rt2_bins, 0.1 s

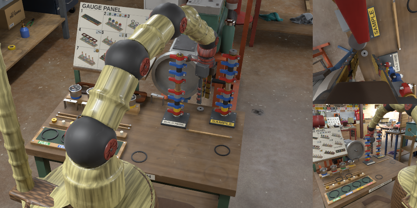R 793 -81 862, 0 -1 -100, -99 11 0, 45. Camera -550 -412 1806, 75 31 -59, 39 -92 2

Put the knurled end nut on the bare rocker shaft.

0 128 128 128 128 128 128 168
